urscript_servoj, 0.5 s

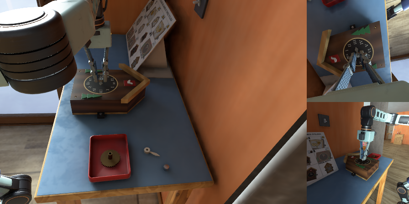R joints 20 81 90 99 -85 88 -1, 498 240 102, 6 -1 -100, -98 18 -7, 17. Torso joints 358. Camera 426 -377 540, 32 68 -66, 94 -32 13
servoj([0.3546, 1.4170, 1.5624, 1.7233, -1.4854, 1.5409, -0.0252])
rq_move(224)
set_torso([0.358])

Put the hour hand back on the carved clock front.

servoj([0.3488, 1.4368, 1.5666, 1.6678, -1.4418, 1.5546, -0.0753])
rq_move(255)
